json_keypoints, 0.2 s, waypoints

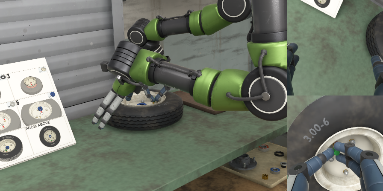R 645 -58 95, 9 12 -99, 55 82 15, 0, tips 0 -10 145, 12 6 146, -12 8 146. L 509 220 152, 59 0 -81, 28 -94 20, 126, tips 0 76 145, 12 -74 147, -12 -74 146. Base. Camera -344 849 505, 72 -63 -29, -66 -75 -4
{"right": {"points": [634.6, -72.7, 213.9, 639.6, -66.3, 93.8, 650.5, -49.9, 96.7], "thumb": [0.0, -10.1, 145.0], "index": [11.5, 6.4, 145.6], "middle": [-11.5, 7.5, 145.8]}, "left": {"points": [438.5, 219.7, 249.8, 529.0, 151.3, 166.9, 488.4, 288.6, 138.0], "thumb": [0.0, 75.6, 145.2], "index": [11.5, -73.9, 146.7], "middle": [-11.5, -73.7, 146.4]}, "base": [0.0, 0.0, 0.000]}

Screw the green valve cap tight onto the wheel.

{"right": {"points": [627.1, -61.6, 215.1, 633.5, -59.1, 94.8, 652.4, -53.3, 97.6], "thumb": [0.0, -3.2, 141.9], "index": [11.5, 2.6, 144.1], "middle": [-11.5, 3.5, 144.1]}, "left": {"points": [438.7, 219.8, 249.6, 529.2, 151.4, 166.8, 488.6, 288.8, 137.9], "thumb": [0.0, 75.7, 144.9], "index": [11.5, -73.6, 146.6], "middle": [-11.5, -73.6, 146.7]}, "base": [0.2, 0.0, 0.000]}
